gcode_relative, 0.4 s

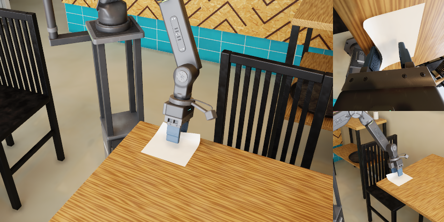R 527 57 767, 20 -20 -96, 68 -67 29, 45. Camera 1362 -265 1469, -78 27 -57, 33 94 0

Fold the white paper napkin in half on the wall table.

G91 G1 X-0.1 Y-0.1 Z-2.7
